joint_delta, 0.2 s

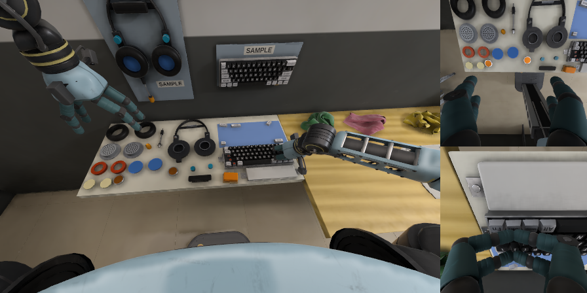R joints 66 80 -89 126 -125 61 145, 430 -297 30, 36 0 -93, -1 100 0, 0, tips 18 -5 107, 19 6 107, -19 6 109, -19 -6 109. L joints 122 61 -95 114 -67 104 -35, 394 240 302, 0 0 -100, 0 -100 0, 112, tips 19 66 131, 19 -66 131, -19 -66 131, -19 66 131. Torso joints 719. Camera 123 -4 558, 57 -5 -82, -8 -100 0

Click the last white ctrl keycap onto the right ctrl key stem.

R486488491480483482504500t500502500i500496499m500496497r500505497 L499494499493499500499500 T499
